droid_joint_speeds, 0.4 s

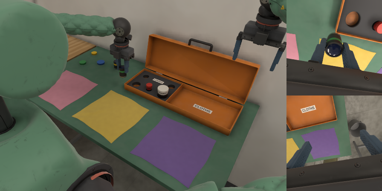R joints 115 51 -97 105 -72 99 -126, 732 -265 339, 0 0 -100, 0 -100 0, 110. L joints 99 57 -98 115 94 -87 57, 701 281 123, 0 0 -100, 0 -100 0, 35. Torso joints 545. Camera -16 -333 714, 64 44 -63, 57 -82 1

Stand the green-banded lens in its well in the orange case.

[0.00, 0.00, 0.00, 0.01, 0.00, 0.00, 0.00, 0.00, -0.06, -0.39, 0.05, -0.28, 0.01, 0.01, 0.11, 0.73, 0.004]
